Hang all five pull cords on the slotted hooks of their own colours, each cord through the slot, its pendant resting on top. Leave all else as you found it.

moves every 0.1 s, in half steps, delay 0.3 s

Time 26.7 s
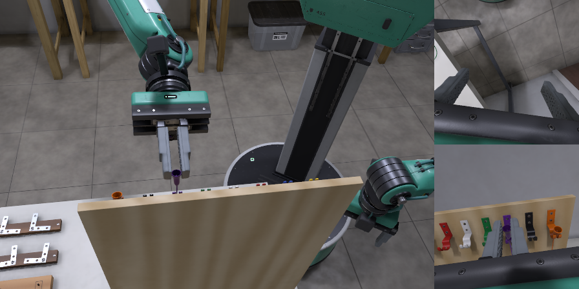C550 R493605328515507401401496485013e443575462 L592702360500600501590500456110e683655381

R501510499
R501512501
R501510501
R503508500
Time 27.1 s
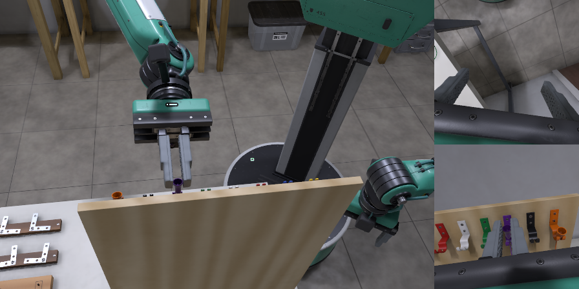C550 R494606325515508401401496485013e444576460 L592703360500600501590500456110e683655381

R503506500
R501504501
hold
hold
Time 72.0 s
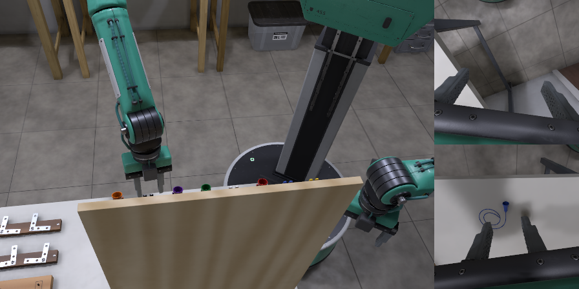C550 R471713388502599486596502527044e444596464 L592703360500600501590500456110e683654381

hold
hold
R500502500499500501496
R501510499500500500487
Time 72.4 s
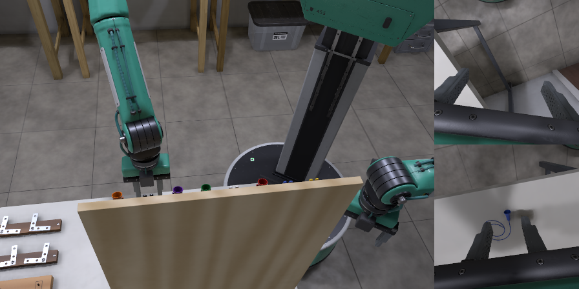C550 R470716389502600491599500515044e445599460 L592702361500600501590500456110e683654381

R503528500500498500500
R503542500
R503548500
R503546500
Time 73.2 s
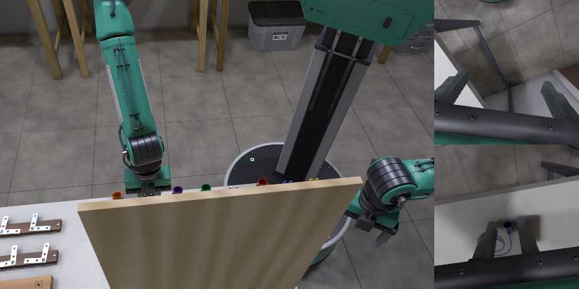C550 R470729389502600491599500516031e449607457 L592702360500600501590500456110e683654381

R501498501500498500479
hold
hold
R503498503500502500496
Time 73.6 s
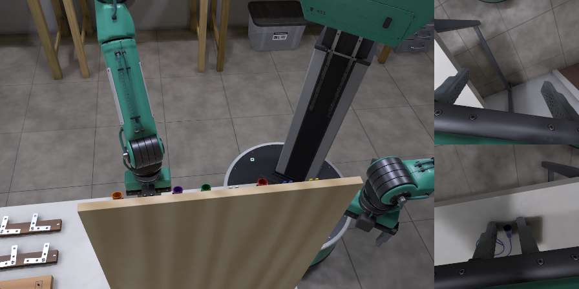C550 R470730389502600491599500516031e450608456 L592702361500600501590500456110e683654381

hold
R500498503500500500496
hold
hold
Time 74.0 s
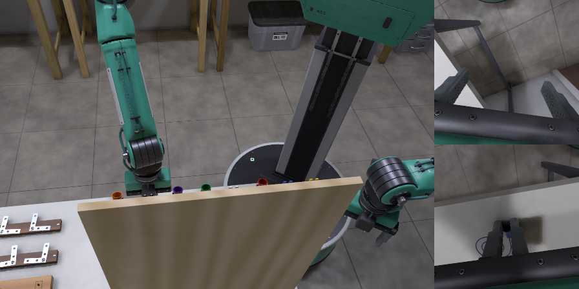C550 R470730389502600491599500516013e450608456 L592702360500600501590500456110e683654381

hold
R501496501
R501490501499498501500
R501478501496492502500
R501464501492482500500
R504444498484466502500
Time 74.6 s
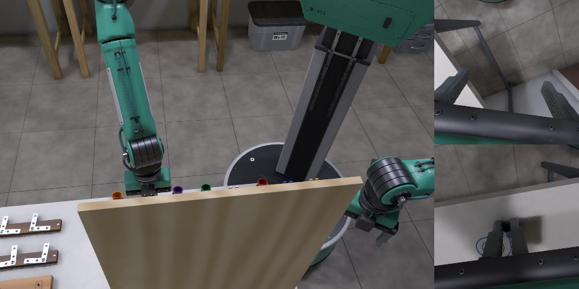C550 R470730389502600491599500516013e449608456 L592702360500600501590500456110e683654381

R506426497478452506500e474450539
R511412497472440509500e473462557
R518404493468432513500e473466571
R525400488465432519500
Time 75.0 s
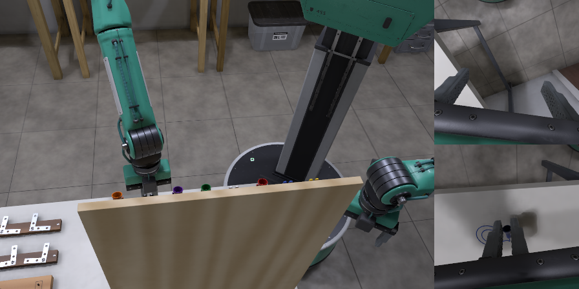C550 R470724388502599486596501527013e446603461 L592703360500600501590500456110e683654381

R535396481464432523500
R545398474464434526500
R553398470463436531500
R564398467463440533500
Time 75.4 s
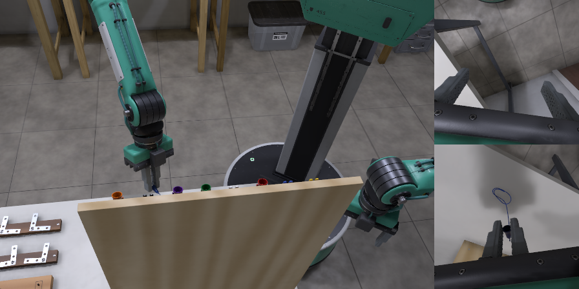C550 R474702387505593463568524569013e440593475 L592702361500600501590500456110e683654381

R570398464461442538500
R576398461461444543500
R580398460461448546500e504484473
R581396459460452548500e506484464
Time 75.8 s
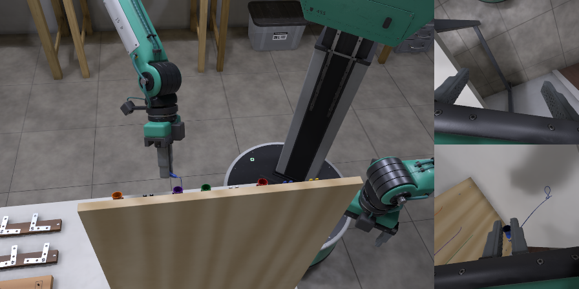C550 R483682381509582444526552581013e438587482 L592703360500600501590500456110e683654381

R581396459460456550500e508484457
R578396456459460555500e511482442
R577398452457462556500e514478439
R570396447457466559500e521470432
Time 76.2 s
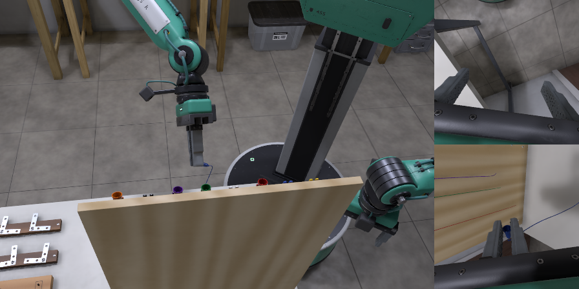C550 R502656371512563424466575557013e439584478 L592702360500600501590500456110e683654381

R562396443459470560500e527462429
R555396442458474562500e531456430
R545408447458480562500e530454437
R537420452459486560500
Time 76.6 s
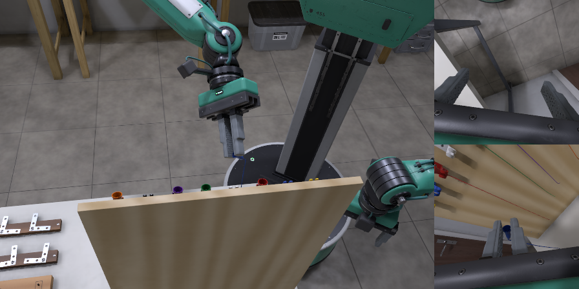C550 R516636362513545412428566522013e442578464 L592703361500600501590500456110e683655381

R527434460464490555500
R518456470475494540500
R511472480484496526500
R505484491490498513500
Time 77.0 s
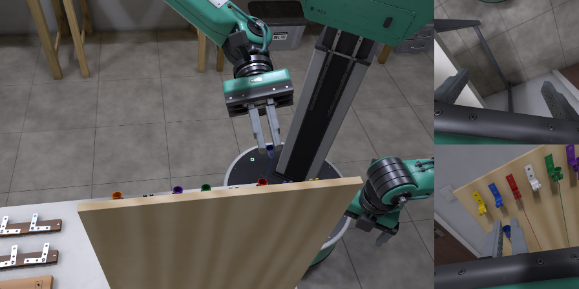C550 R528615349515521403404526491013e449567450 L592702360500600501590500456110e683654381

R501494499
hold
hold
hold
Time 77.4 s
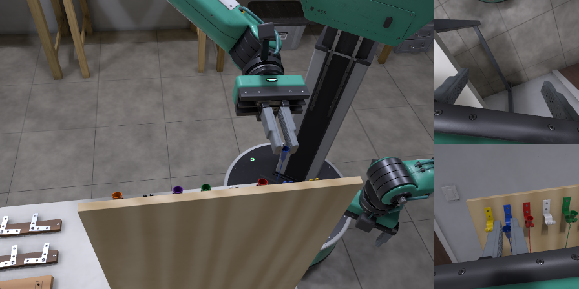C550 R532606342515508401401496484013e453564445 L592703360500600501590500456110e683654381

hold
hold
hold
R503496494
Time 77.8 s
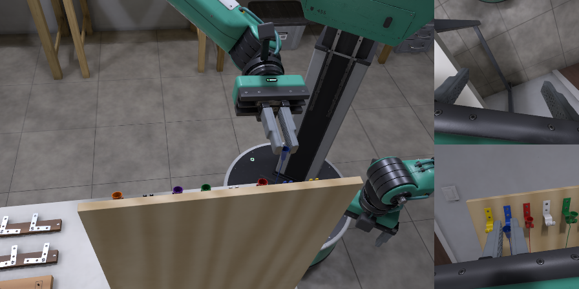C550 R532606342515507401401496484013e453564445 L592702360500600501590500456110e683654381

R503496486
R504494479
R505494477
R505494480
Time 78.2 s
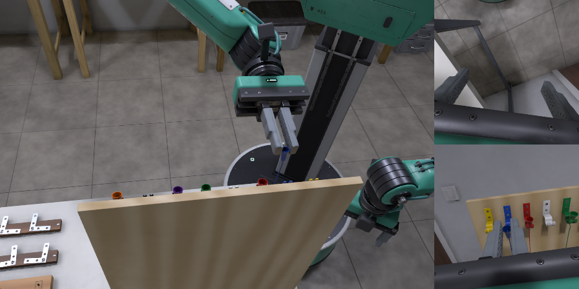C550 R532606341515507401401496484013e453564445 L592702360500600501590500456110e683654381

R504494484
R503496489
R503498489
R503502489
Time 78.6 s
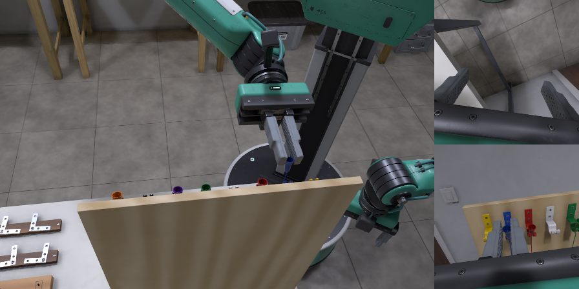C550 R532605336515508401401496484013e455564442 L593703360500600501590500456110e683654381

R501504490
R501506496
R501510499
R500512500e504508493
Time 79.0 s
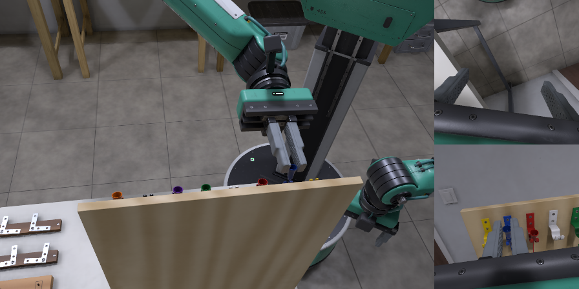C550 R533605333515508401401496484013e456564439 L592702360500600501590500456110e683654381

R501512501e504506493
R501510501
R501506501
R500502503
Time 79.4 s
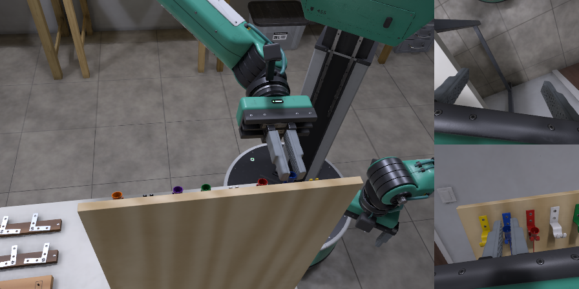C550 R533608331515507401401496484013e457566438 L592703360500600501590500456110e683654381

R500500503
hold
hold
hold
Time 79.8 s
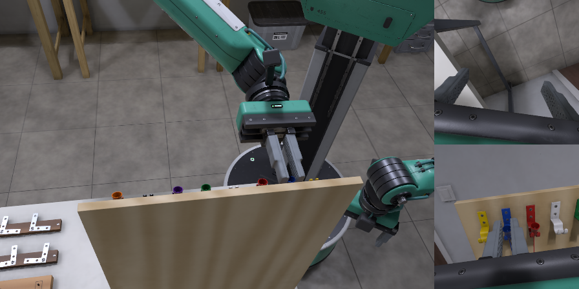C550 R533610331515507401401496484013e457567438 L592703360500600501590500456110e683654381

R500498503499500501511
hold
R500498503500500500500
hold
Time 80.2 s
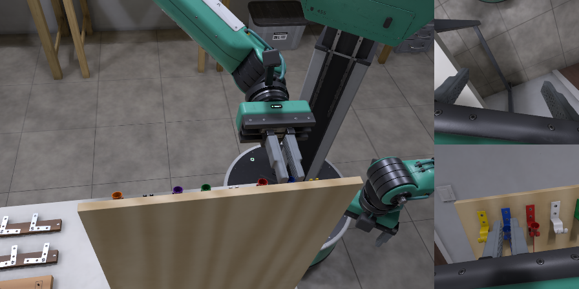C550 R533610331515507401401496484013e457567438 L593703360500600501590500456110e683654381

hold
R502496510
R499496521
R494496547
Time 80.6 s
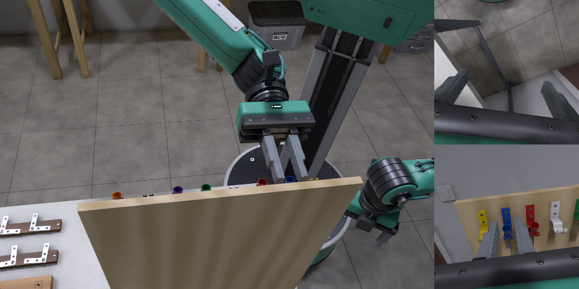C550 R533610331515507401401496484024e457567438 L593703360500600501590500456110e683654381

R490496574500500500540
R488494588500500500540e469496553
R487494592500500500540e470496557
R486494589500500500540e470502560
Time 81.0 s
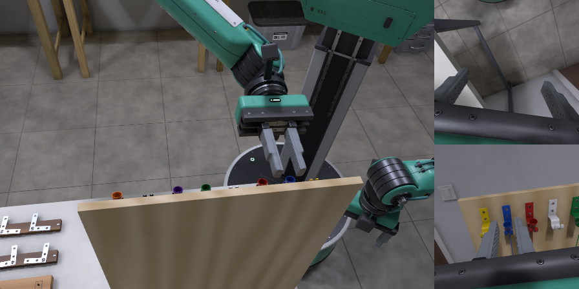C550 R533609336515507401401496484024e455567441 L593703360500600501590501456110e683654381

R492494578500500500535e474504553
R496498554e481504537
R496500527e493506519
R499498510e499504507
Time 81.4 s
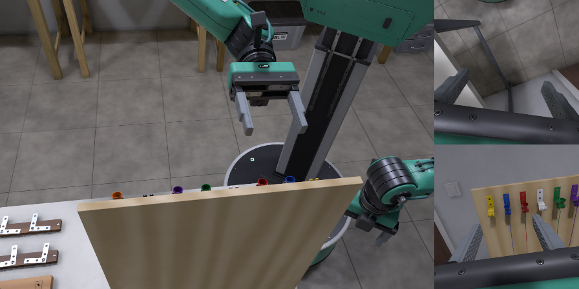C550 R529608356515508401401496484087e448566454 L592702361500600501590500456110e683654381

Re501500501
hold
hold
hold
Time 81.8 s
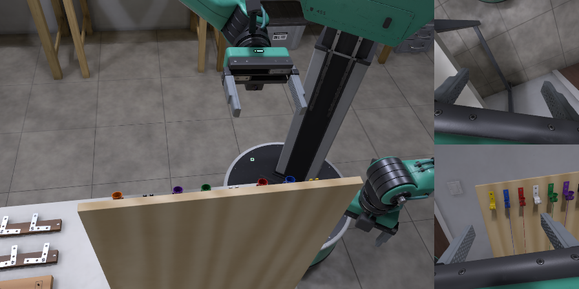C550 R528608363515508401401496485100e445567459 L592703361500600501590500456110e683655381

hold
hold
hold
hold
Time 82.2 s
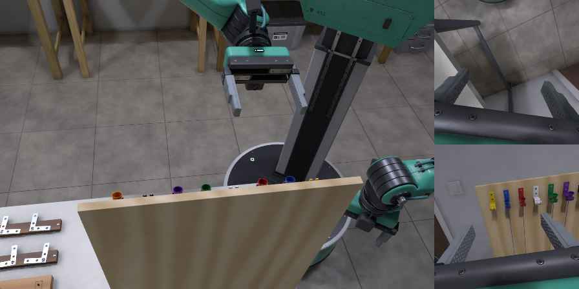C550 R528608363515508401401496485100e445567460 L592702360500600501590500456110e683655381

hold
hold
hold
hold
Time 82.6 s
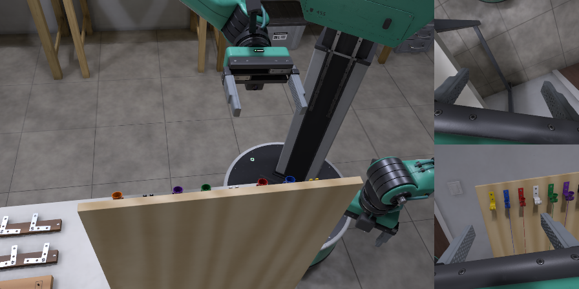C550 R528608363515508401401496485100e445567459 L592702360500600501590500456110e683655381

hold
